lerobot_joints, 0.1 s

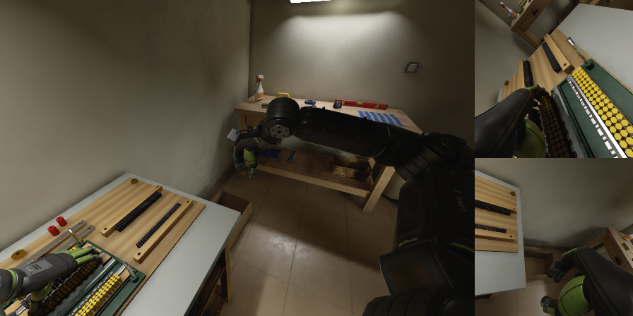R joints 108 69 -91 119 75 -77 51, 467 -285 262, -1 0 -100, 100 0 -1, 30, tips 15 24 124, 24 69 125, 6 69 125, -10 40 66, -21 39 59. L joints 101 56 -124 104 85 -27 -4, 499 220 58, 9 8 -99, -62 79 1, 96, tips 15 32 110, 21 -122 113, 4 -122 115, -12 -119 114, -28 -115 94. Torso joints 449. Base. Camera 100 -45 589, 73 -42 -54, -50 -87 0
{"right_j1.pos": 108.0, "right_j2.pos": 69.2, "right_j3.pos": -90.6, "right_j4.pos": 118.7, "right_j5.pos": 75.1, "right_j6.pos": -77.4, "right_j7.pos": 51.1, "right_grip.pos": 31, "right_thumb_x.pos": 15.0, "right_thumb_y.pos": 24.1, "right_thumb_z.pos": 124.2, "right_index_x.pos": 23.8, "right_index_y.pos": 68.9, "right_index_z.pos": 125.0, "right_middle_x.pos": 6.4, "right_middle_y.pos": 69.2, "right_middle_z.pos": 125.4, "right_ring_x.pos": -9.6, "right_ring_y.pos": 40.2, "right_ring_z.pos": 66.3, "right_little_x.pos": -21.3, "right_little_y.pos": 38.8, "right_little_z.pos": 59.2, "left_j1.pos": 100.6, "left_j2.pos": 56.0, "left_j3.pos": -123.8, "left_j4.pos": 104.1, "left_j5.pos": 84.6, "left_j6.pos": -27.5, "left_j7.pos": -4.2, "left_grip.pos": 100, "left_thumb_x.pos": 14.7, "left_thumb_y.pos": 31.6, "left_thumb_z.pos": 110.5, "left_index_x.pos": 21.4, "left_index_y.pos": -122.1, "left_index_z.pos": 112.9, "left_middle_x.pos": 3.7, "left_middle_y.pos": -122.3, "left_middle_z.pos": 114.8, "left_ring_x.pos": -12.5, "left_ring_y.pos": -119.0, "left_ring_z.pos": 114.4, "left_little_x.pos": -28.5, "left_little_y.pos": -115.2, "left_little_z.pos": 94.1, "t1.pos": 449.4, "forward.pos": 0.0, "left.pos": 0.0, "turn_left.pos": 0.0}

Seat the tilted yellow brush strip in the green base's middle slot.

{"right_j1.pos": 108.0, "right_j2.pos": 69.2, "right_j3.pos": -90.6, "right_j4.pos": 118.7, "right_j5.pos": 75.1, "right_j6.pos": -77.5, "right_j7.pos": 51.2, "right_grip.pos": 31, "right_thumb_x.pos": 15.5, "right_thumb_y.pos": 24.6, "right_thumb_z.pos": 124.1, "right_index_x.pos": 23.7, "right_index_y.pos": 69.0, "right_index_z.pos": 125.0, "right_middle_x.pos": 6.4, "right_middle_y.pos": 69.3, "right_middle_z.pos": 125.3, "right_ring_x.pos": -9.7, "right_ring_y.pos": 40.2, "right_ring_z.pos": 66.5, "right_little_x.pos": -21.1, "right_little_y.pos": 38.7, "right_little_z.pos": 59.2, "left_j1.pos": 100.0, "left_j2.pos": 56.7, "left_j3.pos": -122.9, "left_j4.pos": 103.2, "left_j5.pos": 89.5, "left_j6.pos": -27.1, "left_j7.pos": -9.2, "left_grip.pos": 100, "left_thumb_x.pos": 14.8, "left_thumb_y.pos": 29.6, "left_thumb_z.pos": 111.7, "left_index_x.pos": 20.5, "left_index_y.pos": -120.0, "left_index_z.pos": 114.0, "left_middle_x.pos": 3.7, "left_middle_y.pos": -121.8, "left_middle_z.pos": 115.3, "left_ring_x.pos": -12.5, "left_ring_y.pos": -118.4, "left_ring_z.pos": 114.8, "left_little_x.pos": -28.5, "left_little_y.pos": -116.0, "left_little_z.pos": 93.3, "t1.pos": 449.3, "forward.pos": 0.0, "left.pos": 0.1, "turn_left.pos": 0.0}
